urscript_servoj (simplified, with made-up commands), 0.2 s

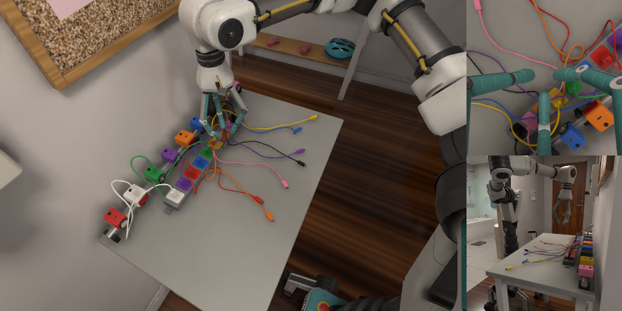R joints 121 48 -105 111 112 -90 47, 546 -206 177, -9 2 -100, 97 23 -8, 26, tips 0 -20 199, 16 9 200, -17 10 200. Torso joints 277. Base. Camera 277 201 681, 32 -53 -79, -88 -47 -4
servoj([2.1079, 0.8365, -1.8262, 1.9337, 1.9467, -1.5729, 0.8208])
rq_move(217)
set_thumb([0.000, -0.020, 0.199])
set_index([0.016, 0.009, 0.200])
set_middle([-0.017, 0.010, 0.200])
set_torso([0.277])
set_base([0.000, 0.000, 0.0000])

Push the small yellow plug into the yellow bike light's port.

servoj([2.1308, 0.9026, -1.8603, 1.9340, 2.0040, -1.6906, 0.6754])
set_index([0.017, 0.010, 0.199])
set_base([0.000, 0.000, 0.0002])
